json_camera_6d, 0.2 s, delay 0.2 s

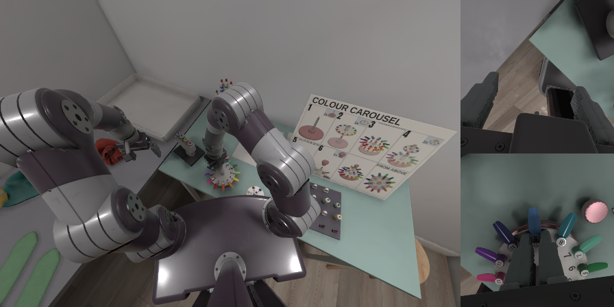R -66 61 783, 1 49 87, 79 -54 30, 11. L -358 6 653, 0 50 87, 99 -12 7, 94. Base. Camera 751, 0 -50 -86
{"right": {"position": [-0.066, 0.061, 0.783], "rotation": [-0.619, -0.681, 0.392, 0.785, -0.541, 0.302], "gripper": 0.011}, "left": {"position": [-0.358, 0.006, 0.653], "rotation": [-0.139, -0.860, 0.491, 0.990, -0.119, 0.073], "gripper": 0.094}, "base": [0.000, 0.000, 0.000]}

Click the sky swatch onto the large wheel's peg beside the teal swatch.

{"right": {"position": [-0.065, 0.060, 0.783], "rotation": [-0.619, -0.681, 0.392, 0.785, -0.542, 0.299], "gripper": 0.021}, "left": {"position": [-0.358, 0.006, 0.654], "rotation": [-0.139, -0.860, 0.492, 0.990, -0.119, 0.073], "gripper": 0.094}, "base": [0.000, 0.000, 0.000]}
